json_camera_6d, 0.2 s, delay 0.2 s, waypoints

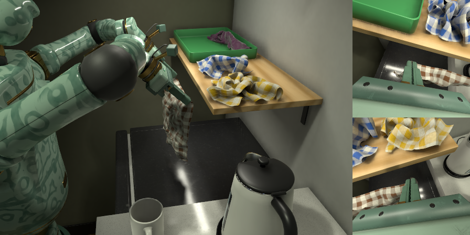R 27 -52 847, 72 57 40, 10 48 -87, 2. L -13 -153 1029, 68 56 47, 21 47 -86, 2. Base. Camera 679, -1 -87 -48
{"right": {"position": [0.027, -0.052, 0.847], "rotation": [0.691, -0.663, -0.287, 0.102, 0.483, -0.870], "gripper": 0.002}, "left": {"position": [-0.013, -0.153, 1.029], "rotation": [0.706, -0.681, -0.196, 0.213, 0.467, -0.858], "gripper": 0.002}, "base": [0.000, 0.000, 0.000]}

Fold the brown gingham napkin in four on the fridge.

{"right": {"position": [0.032, -0.047, 0.850], "rotation": [0.696, -0.661, -0.279, 0.111, 0.483, -0.869], "gripper": 0.004}, "left": {"position": [-0.007, -0.149, 1.032], "rotation": [0.710, -0.679, -0.188, 0.221, 0.468, -0.856], "gripper": 0.000}, "base": [0.000, 0.000, 0.000]}
